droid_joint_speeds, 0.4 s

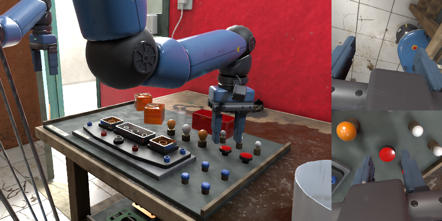R joints 4 5 92 0 -98 -50, 470 -245 58, 0 0 -100, 71 -71 0, 44. L joints 35 8 104 0 -113 -35, 406 443 145, 0 0 -100, 0 -100 0, 94. Torso joints 710. Base. Camera -122 -510 320, 76 58 -30, 61 -79 3

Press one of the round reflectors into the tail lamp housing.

[0.00, 0.00, -0.02, 0.00, 0.02, 0.00, 0.53, 0.00, 0.00, 0.00, 0.00, 0.00, 0.00, 0.00, 0.000, 0.000, 0.000, 0.000]
